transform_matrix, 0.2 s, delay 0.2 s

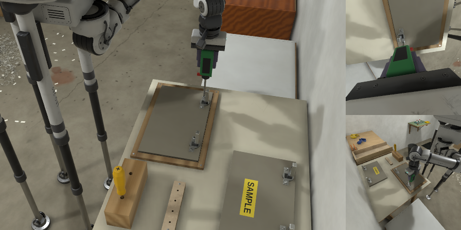R 631 43 177, -1 0 -100, -100 -7 1, 42. Base. Camera 757 -1049 999, -16 70 -70, 98 22 0
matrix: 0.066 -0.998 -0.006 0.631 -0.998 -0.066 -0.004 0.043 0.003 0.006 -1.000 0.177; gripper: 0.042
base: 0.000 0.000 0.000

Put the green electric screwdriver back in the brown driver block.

matrix: 0.049 -0.999 -0.003 0.598 -0.999 -0.049 -0.004 -0.005 0.004 0.004 -1.000 0.213; gripper: 0.032
